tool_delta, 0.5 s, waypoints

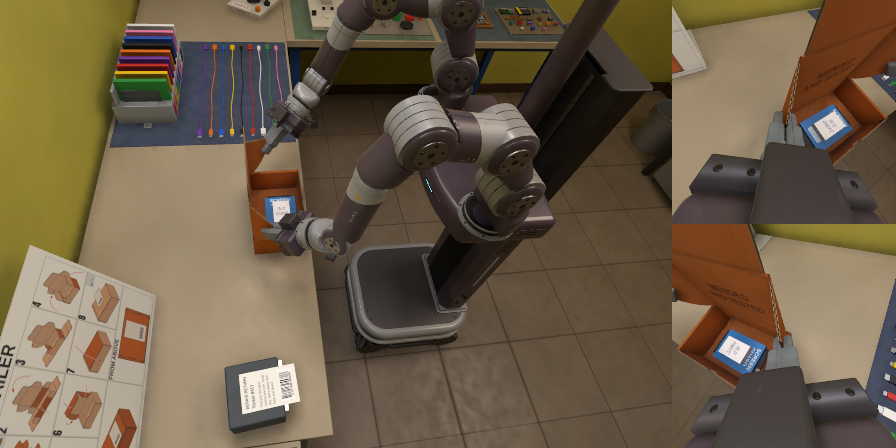R -114 804 773, -58 61 -54, -69 -1 73, 2. L -78 803 508, -69 61 39, 49 0 87, 6. Base. Camera 1709, 8 83 56, 100 -10 0

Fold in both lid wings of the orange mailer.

R500464507446507539498 L498533506556506460494 B500500500
